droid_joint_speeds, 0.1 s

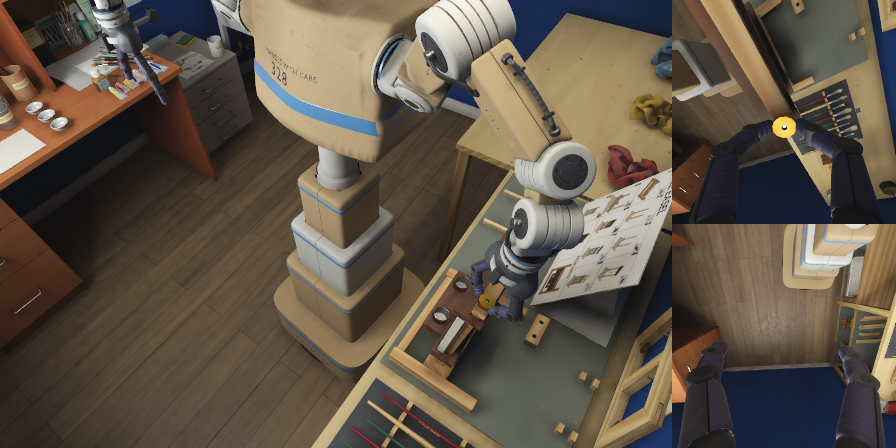R joints 146 27 -114 104 -83 48 70, 338 -231 541, 0 0 -100, 0 100 0, 126, tips 0 -74 146, 0 74 147. L joints 147 23 113 104 36 43 26, 228 578 399, 2 -12 -99, 34 94 -11, 21, tips 0 19 145, 0 -18 145. Torso joints 646. Base. Camera 643 673 1100, -41 -46 -79, -68 73 -6

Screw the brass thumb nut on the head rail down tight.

[0.00, 0.00, 0.00, 0.00, 0.00, 0.00, 0.00, 0.00, 0.000, 0.000, 0.000, 0.000, 0.000, 0.000, -0.22, -0.04, -0.19, -0.06, 0.43, -0.04, -1.93, 0.95, 0.000, 0.000, 0.000, 0.000, 0.000, 0.000, 0.000, 0.000, 0.000, 0.00]
